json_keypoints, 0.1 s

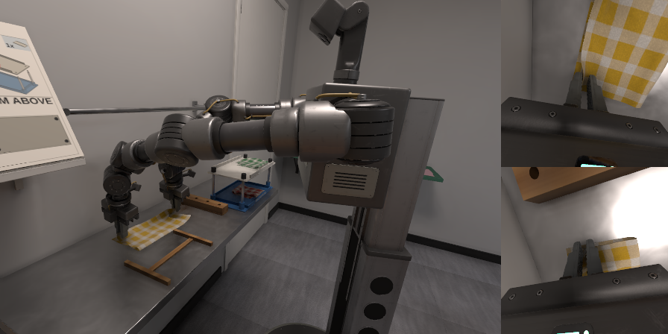R 598 -156 30, 8 -31 -95, -94 29 -17, 8. L 696 53 23, 13 -18 -97, -94 29 -18, 10. Base. Camera 216 726 487, 10 -96 -28, -99 -12 7
{"right": {"points": [588.9, -118.9, 143.2, 611.5, -160.4, 32.0, 584.8, -152.0, 27.1]}, "left": {"points": [681.1, 74.6, 139.8, 682.0, 57.0, 20.1, 710.5, 48.1, 25.5]}, "base": [0.0, 0.0, 0.000]}

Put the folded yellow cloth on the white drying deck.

{"right": {"points": [591.9, -119.3, 144.0, 620.2, -162.7, 33.8, 582.1, -150.9, 26.9]}, "left": {"points": [683.2, 73.1, 140.6, 683.0, 56.1, 20.7, 713.7, 46.6, 26.4]}, "base": [0.0, 0.0, 0.001]}
